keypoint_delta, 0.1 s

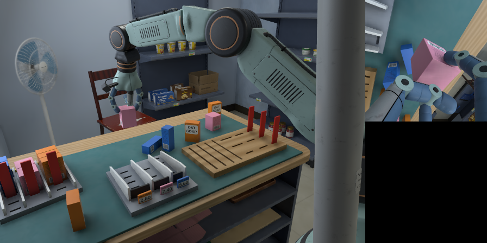R -197 324 863, -11 98 16, -40 -19 90, 50, tips 0 28 102, 32 17 149, -31 16 148. Base. Camera 1378, -1 40 92, 100 3 0

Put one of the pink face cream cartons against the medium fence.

R508498464496498508537506491i496499499m503500499 B500500500
